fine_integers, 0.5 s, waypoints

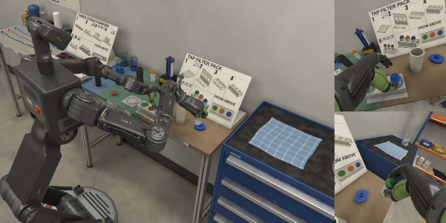R 555 -422 1013, 39 -2 -92, 34 -93 16, 26, tips 16 24 124, 24 64 125, 6 66 125, -10 43 56, -22 42 51. L 531 -161 953, 24 -33 -91, -95 -29 -15, 56, tips 16 -11 124, 24 -82 125, 6 -82 125, -10 -41 65, -22 -39 58. Base. Camera -447 -1160 1945, 58 55 -60, 71 -70 4
55482,-42161,101307,29340,5642,5887,2646,1560,2398,12426,2419,6438,12530,637,6649,12510,-1007,4338,5554,-2193,4169,5086,53138,-16080,95296,23563,-18046,6071,5594,1551,-1109,12436,2391,-8195,12503,617,-8211,12538,-980,-4060,6534,-2156,-3943,5832,0,0,0

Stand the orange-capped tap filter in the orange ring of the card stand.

54795,-34887,100699,29452,7210,5841,1185,1701,4140,11980,2284,5632,12312,608,5797,12223,-1020,4367,5530,-2140,4128,5132,59170,-7949,97993,24005,-17277,5983,5648,1558,-1120,12438,2382,-8245,12499,613,-8219,12534,-980,-4070,6642,-2077,-3946,5962,-4,-14,1
